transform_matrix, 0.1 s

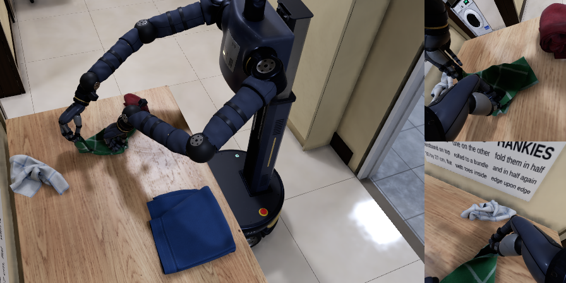R 726 31 869, -3 41 -91, 98 19 5, 0, tips 13 42 125, 21 50 126, 5 52 127, -13 47 122, -28 49 109. L 566 55 818, -9 8 -99, -75 64 12, 0, tips 15 -39 125, 21 -50 126, 5 -50 126, -13 -47 122, -27 -49 110. Base. Camera 628 1165 2046, -25 -62 -74, -95 31 6
right matrix: -0.199 0.979 -0.030 0.726 0.893 0.194 0.406 0.031 0.403 0.054 -0.913 0.869; gripper: 0.000; thumb: 0.013 0.042 0.125; index: 0.021 0.050 0.126; middle: 0.005 0.052 0.127; ring: -0.013 0.047 0.122; little: -0.028 0.049 0.109
left matrix: -0.650 -0.755 -0.089 0.566 -0.760 0.645 0.083 0.055 -0.005 0.121 -0.993 0.818; gripper: 0.000; thumb: 0.015 -0.039 0.125; index: 0.021 -0.050 0.126; middle: 0.005 -0.050 0.126; ring: -0.013 -0.047 0.122; little: -0.027 -0.049 0.110
base: 0.000 0.000 0.000

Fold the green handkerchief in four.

right matrix: -0.198 0.980 -0.031 0.727 0.893 0.194 0.406 0.031 0.404 0.053 -0.913 0.868; thumb: 0.019 0.075 0.107; index: 0.019 0.030 0.116; middle: 0.004 0.041 0.120; little: -0.027 0.049 0.109
left matrix: -0.649 -0.755 -0.092 0.566 -0.761 0.644 0.085 0.055 -0.005 0.125 -0.992 0.815; thumb: 0.019 -0.076 0.107; index: 0.019 -0.031 0.116; middle: 0.005 -0.040 0.120; ring: -0.013 -0.048 0.122; little: -0.028 -0.049 0.109
